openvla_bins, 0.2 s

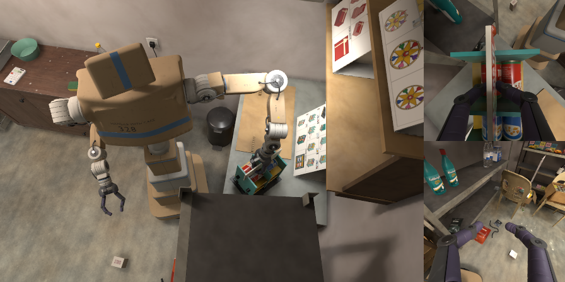R -489 356 1293, 28 95 11, -94 29 -19, 40, tips 0 -29 146, 0 28 147. L 225 149 1308, -18 63 76, -60 -68 42, 0, tips 0 8 145, 0 -8 146. Base. Camera 2306, -1 -44 -90

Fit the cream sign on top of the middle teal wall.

128 128 128 128 128 128 81 128 128 128 128 128 128 128 128 128 128 128 128 8 128 137 131 128 116 133 128 128 128
